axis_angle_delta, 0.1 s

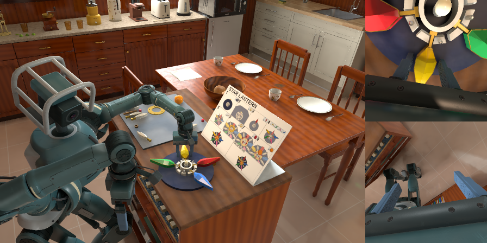R 330 -349 280, 0 0 -100, 0 -100 0, 110. L 487 187 25, 0 0 -100, -100 -8 0, 52. Base. Camera 470 -877 911, 0 83 -55, 100 1 2

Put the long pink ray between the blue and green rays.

left position: 0.1 0.0 0.3
base: 0.0 0.0 0.0
